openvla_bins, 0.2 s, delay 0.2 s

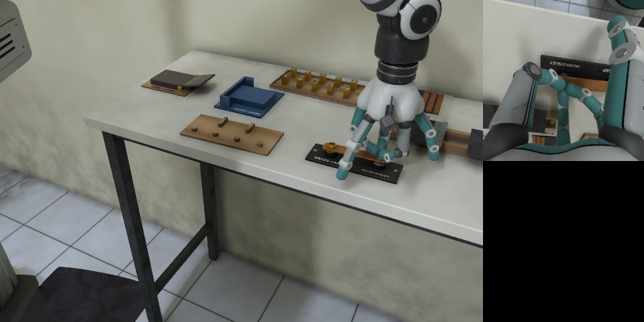R 249 -11 768, 2 82 57, -28 -54 79, 4, tips 0 -9 132, 90 -29 145, 7 8 133, -6 8 132, -90 -29 145. Base. Camera 1329, -2 -82 -57

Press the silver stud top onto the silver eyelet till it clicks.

129 128 129 128 128 128 0 128 126 130 128 128 128 130 130 130 127 130 130 128 128 128 128 128 128
